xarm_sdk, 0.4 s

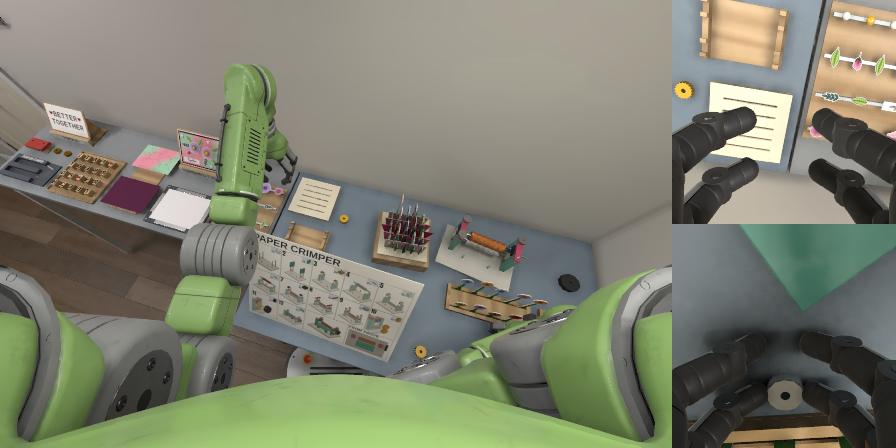R 171 -465 15, 0 0 -100, 34 94 0, 20, tips 18 -18 147, 18 18 147, -18 19 147, -18 -19 147. L 559 158 265, 0 0 -100, 15 99 0, 34, tips 19 25 147, 18 -25 147, -18 -24 146, -18 25 147. Base. Head 0 62. Camera 97 -1 852, 47 0 -88, 0 -100 0
right.set_servo_cartesian([170.9, -465.4, 15.4, 179.8, 0.1, 160.2])
right.set_gripper_position(133)
right.move_thumb(18.1, -17.9, 146.9)
right.move_index(18.4, 17.8, 146.8)
right.move_middle(-18.4, 19.2, 147.2)
right.move_ring(-18.4, -18.7, 147.1)
left.set_servo_cartesian([558.8, 157.8, 265.2, 179.9, 0.0, 171.1])
left.set_gripper_position(226)
left.move_thumb(18.7, 24.5, 146.5)
left.move_index(18.4, -25.0, 146.6)
left.move_middle(-18.4, -24.3, 146.5)
left.move_ring(-18.4, 24.9, 147.0)
base.move(0.0, 0.0, 0.0)
head.move(0.0, 62.0)

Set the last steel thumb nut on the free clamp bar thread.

right.set_servo_cartesian([149.2, -458.8, 15.0, 179.8, 0.0, 160.2])
right.set_gripper_position(135)
right.move_thumb(18.1, -18.1, 147.0)
right.move_index(18.4, 18.0, 146.9)
right.move_middle(-18.4, 17.2, 146.2)
right.move_ring(-18.4, -16.7, 146.6)
left.set_servo_cartesian([558.6, 158.0, 265.3, 179.9, 0.0, 171.1])
left.set_gripper_position(224)
left.move_thumb(18.8, 24.7, 146.2)
left.move_index(18.4, -24.9, 146.6)
left.move_middle(-18.4, -24.5, 146.3)
left.move_ring(-18.4, 24.1, 146.9)
base.move(0.0, 0.1, 0.0)
